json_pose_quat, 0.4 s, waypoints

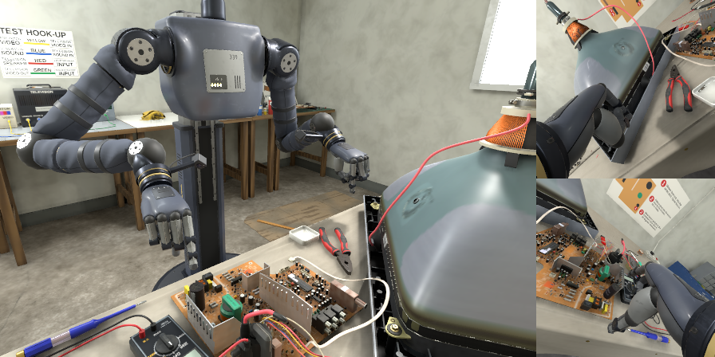R 486 -271 789, 34 -1 -94, 94 -4 34, 72, tips 15 -12 123, 15 106 124, 6 44 74, -10 40 66, -21 39 59. L 435 225 802, 32 1 -95, -95 5 -32, 0, tips 21 -44 80, 18 -47 124, 6 -44 75, -10 -40 66, -22 -39 60. Base. Camera 955 -409 1108, -78 53 -34, 55 83 2
{"right": {"position": [0.486, -0.271, 0.789], "rotation": [0.124, 0.710, 0.683, 0.119], "gripper": 0.072, "thumb": [0.015, -0.012, 0.123], "index": [0.015, 0.106, 0.124], "middle": [0.006, 0.044, 0.074], "ring": [-0.010, 0.040, 0.066], "little": [-0.021, 0.039, 0.059]}, "left": {"position": [0.435, 0.225, 0.802], "rotation": [0.119, -0.681, 0.714, -0.110], "gripper": 0.000, "thumb": [0.021, -0.044, 0.080], "index": [0.018, -0.047, 0.124], "middle": [0.006, -0.044, 0.075], "ring": [-0.010, -0.040, 0.066], "little": [-0.022, -0.039, 0.060]}, "base": [0.000, 0.000, 0.000]}

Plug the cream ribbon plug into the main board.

{"right": {"position": [0.480, -0.235, 0.786], "rotation": [0.132, 0.705, 0.690, 0.099], "gripper": 0.042, "thumb": [0.015, 0.010, 0.116], "index": [0.015, 0.085, 0.117], "middle": [0.006, 0.043, 0.075], "ring": [-0.010, 0.040, 0.067], "little": [-0.022, 0.039, 0.059]}, "left": {"index": [0.017, -0.047, 0.124], "middle": [0.006, -0.043, 0.074], "little": [-0.022, -0.038, 0.060]}}
